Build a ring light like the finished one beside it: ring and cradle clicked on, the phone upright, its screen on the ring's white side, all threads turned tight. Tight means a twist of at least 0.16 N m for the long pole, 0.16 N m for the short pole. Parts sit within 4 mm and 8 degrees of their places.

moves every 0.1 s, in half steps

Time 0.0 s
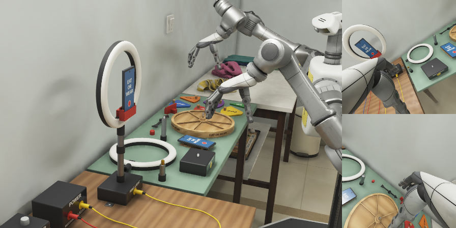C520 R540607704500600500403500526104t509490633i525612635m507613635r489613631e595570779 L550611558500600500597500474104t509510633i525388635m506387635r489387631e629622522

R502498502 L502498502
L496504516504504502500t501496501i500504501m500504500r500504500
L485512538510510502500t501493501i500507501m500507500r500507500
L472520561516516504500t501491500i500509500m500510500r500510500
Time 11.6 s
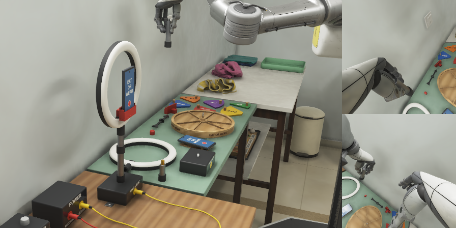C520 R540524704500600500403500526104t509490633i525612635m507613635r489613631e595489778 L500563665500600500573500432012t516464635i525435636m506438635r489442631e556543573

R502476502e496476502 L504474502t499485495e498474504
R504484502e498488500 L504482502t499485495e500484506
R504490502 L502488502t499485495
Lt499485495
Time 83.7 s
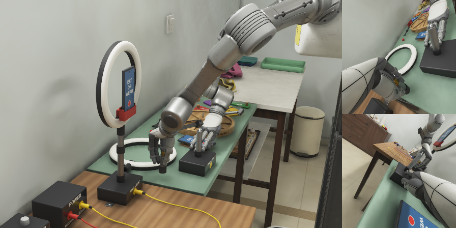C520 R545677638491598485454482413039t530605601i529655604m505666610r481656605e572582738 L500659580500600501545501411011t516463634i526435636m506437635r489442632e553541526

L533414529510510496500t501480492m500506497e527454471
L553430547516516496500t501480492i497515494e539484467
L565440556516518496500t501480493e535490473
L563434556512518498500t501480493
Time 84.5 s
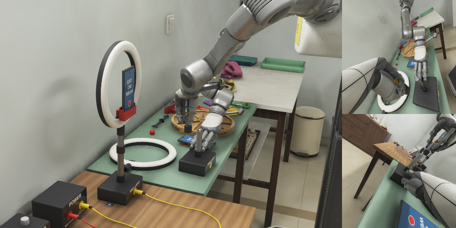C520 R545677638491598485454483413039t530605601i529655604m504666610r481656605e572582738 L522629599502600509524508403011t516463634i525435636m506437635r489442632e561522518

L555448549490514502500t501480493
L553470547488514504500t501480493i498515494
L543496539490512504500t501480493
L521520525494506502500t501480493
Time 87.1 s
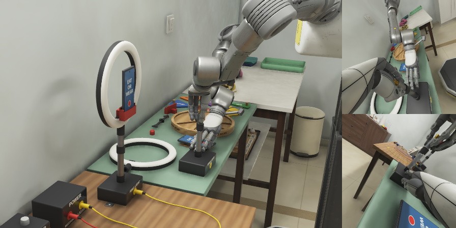C520 R545677638491598485454482413040t530605601i529655604m505666610r481656605e572582738 L531632607500600500515500401011t516464634i526436635m506438635r489442632e562529518

Lt500479493
L502498502t500479493
Rm497481517 Lt500479493m500504499
Rm497480517 L502500502t500479493
Lt500479492
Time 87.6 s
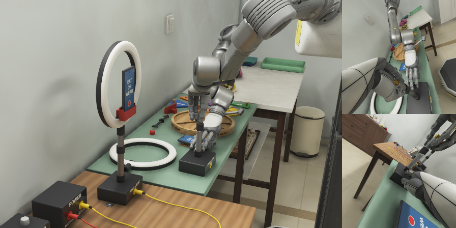C520 R545677638491598485454482413039t530605601i529655604m505665610r481656605e572582738 L531631607500600500515500401011t516464634i526436635m506437635r489442632e562529518

Rm497480518 Lt500479492
Rm497480518 Lt500479492
L502500502500504500500t500479493
Rm497481517 L502500502500518500500t500479493
L500500504500532500500t500479493i497514495
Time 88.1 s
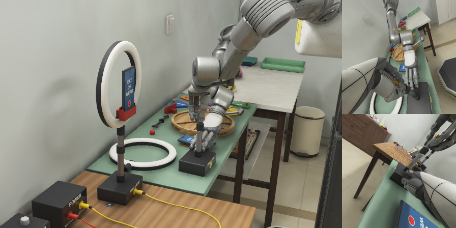C520 R545677638491598485454482413039t530605601i529655604m505665610r481656605e572582738 L531632607500600500510500400011t516464634i526436635m506437635r489442632e560527519

L500502502498542500500t500479493e443452546
L500500502498546500500t500479492e455476539
L500500502498554500500t500479492
L500500502500566500500t500479493
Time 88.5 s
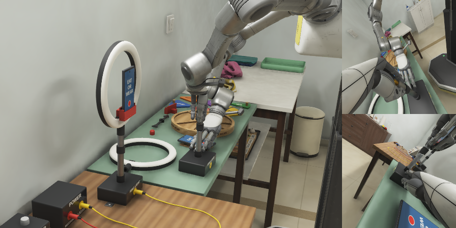C520 R545677638491598485454483413039t530605601i529655604m505666610r481656605e572582738 L531632607500600500477500403011t516463634i526436636m506437635r489442632e551521526

L502500502500582498500t500480493
L502500504498598498500t500480493i497515494e447532551
L502500506498606498500t500480493m500505498
Rm497481518 L502500504498608500500t500479493e440522572
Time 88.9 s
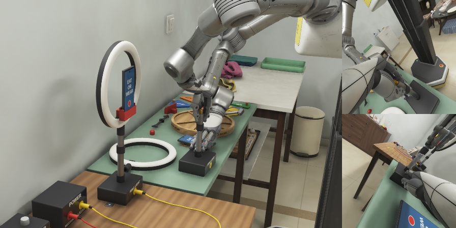C520 R545677638491598485454482413039t530605601i529655604m505666610r481656605e572582738 L531632607500600501423500437011t516464634i525436636m506438635r489442632e542527535

L502500504498610500500t500479493
L502500504498610500500t500479493
Rm497482516 L502500502498608500500t500479492e454518575
Rm497481517 L502500502498608500500t499479492m500504498
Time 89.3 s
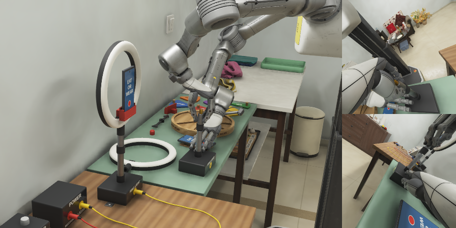C520 R545677638491598485454482413040t530605601i529655604m505666610r481656605e572582738 L531632607500600501400500500011t516464634i525436636m506438635r489442632e533530549

L502500502498608500500t499479492e464502567
Rm497482517 L502500502498610502500t499479493
L502498502498610502500t499479493
Rm496482516 L502500502498610502500t499479493e479494549
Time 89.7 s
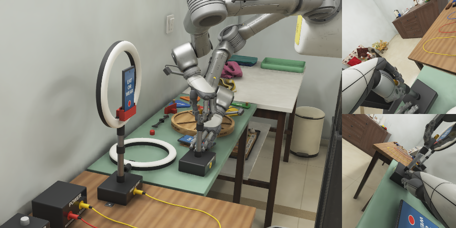C520 R545677638491598485454482413040t530605601i529655604m505666610r481656605e572582738 L531632607501600501436500576011t516464634i525436636m506437635r489442632e527530561

Rm496481517 L502500502500608502500t499479493
L502498502500608502500t499479493e489494530
Rm497482516 L502498502500598502500t499479493
L502498502500578502500t499480493
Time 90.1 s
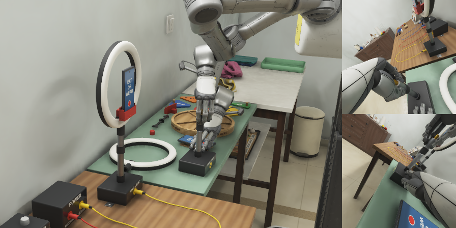C520 R545677638491598485454482413040t530605601i529655604m504666610r481656605e572582738 L531632607501600500505500600011t516463634i525436636m506437635r489442632e525529566

Rm497481516 L502498502500550502500t499480493
Lt499480493
Lt499480493
L502498502500500500500t499480493
Rm497481517 Lt499480493
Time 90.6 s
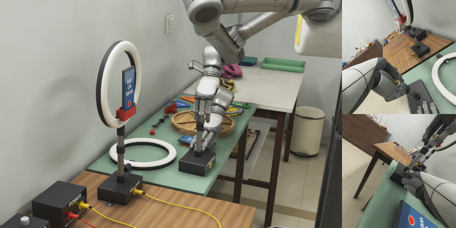C520 R545677638491598485454482413039t530605601i529655604m505665610r481656605e572582738 L532632607501600500527500596011t516463634i525436636m506437635r489442632e525529566

Lt498480493
L502498502500498500500t499490497i499508498m500502499
L502498502500492500500t500501500i500501500m500501500
L500500500500486500500i500499500m500499500r500499500
L498500500500480500500
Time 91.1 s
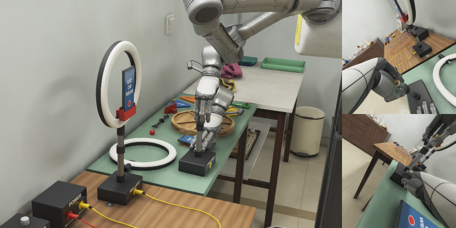C520 R545677638491598485454483413039t530605601i529655604m504666610r481656605e572582738 L532632607500600500522500598014t516465635i526434636m506436636r489442632e525529566

Rm497480518 L498500500500462500500t500500499i499499500m500499500r500498500
L500500500500432500500t500501500m500499500r500498500
L500498502500410500500t499504500i500495500m500494500r500495500
Rm498481518 L500498502500402500500t499507500i500493500m500491500r500489500
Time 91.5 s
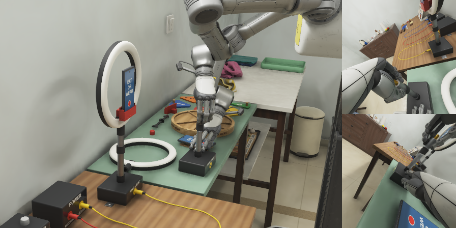C520 R545677638491598485454483413039t530605601i529655604m505666610r481656605e572582738 L531632607500600500479500598018t516467634i525432636m506434635r489439631e525529565

L502498500500400500500t499505500m500493500r500489500
L502500500500400500500t500502500m500497500r500492500e511496472
Rm497481517 L502498500500400500500i500500499
Rm497480517 L500498500500400498500
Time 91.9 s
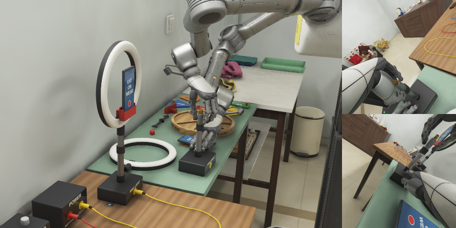C520 R545677638491598485454482413040t530605601i529655604m505666610r481656605e572582738 L531632607499600500420500560029t515472634i525427636m506427635r489427632e527529559

Rm497482517 L500500498500400498500
Rm497481517 L500500500500400500500e530496443
L502498500502410500500t501495500i500503500m500504500r500504500
Rm497481517 L502498500502430500500t501494500i500504500m500505500r500506500
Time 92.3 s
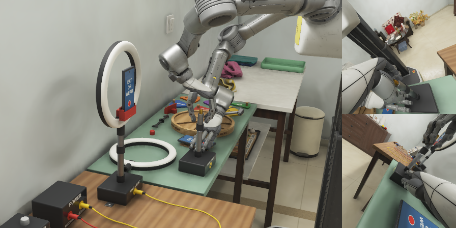C520 R545677638491598485453482413040t530605601i529655604m505666610r481656605e572582738 L531632607500600499400500495027t515471634i525428635m506428635r489428632e533528548

L502500500502456500500t501494500i500504500m500505500
Rm497481517 L500500500500480500500t501495500i500504500m500505500r500506500
Lt500500499i500504500m500505500r500506500
Lt500501500i500504501m500505500r500506500
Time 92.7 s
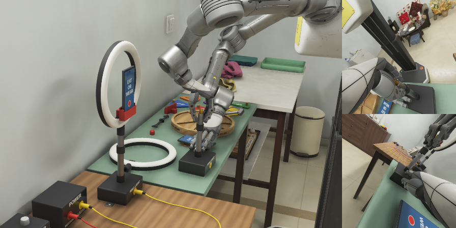C520 R545677638491598485453482413039t530605601i529655604m505666610r481656605e572582738 L531632607500600500403500475016t516466635i525433635m506435636r489436632e536528544

Li500504500m500506500r500506500
R504510504m497481516 Lt500496499i499502499m500501499r500502500
Lt501488497i499505498m500502498
R504512506 L500498502500506500500t502481494i498508497m500504497
